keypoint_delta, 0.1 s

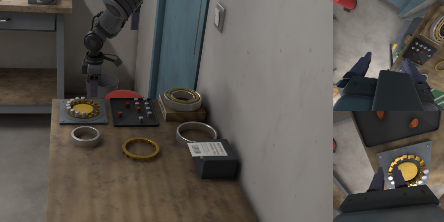R -193 810 1587, 0 100 0, 14 0 -99, 28. L -88 603 1820, 0 100 0, 43 0 -90, 94. Base. Camera 1726, 5 48 88, 99 -10 0

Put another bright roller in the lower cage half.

R549501506502500499498500499 L500500500 B500500500
